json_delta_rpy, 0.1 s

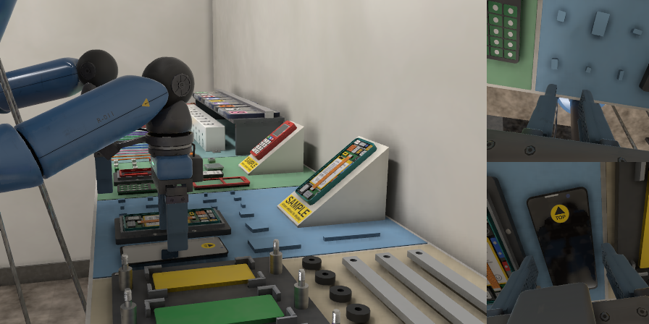R 292 -116 32, 0 0 -100, 4 -100 0, 84. L 187 162 39, 0 0 -100, 1 -100 0, 30. Base. Camera 224 -891 314, 22 95 -22, 97 -23 0

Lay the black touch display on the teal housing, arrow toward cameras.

{"right": {"position": {"x": 0.1, "y": 0.1, "z": -4.7}}}
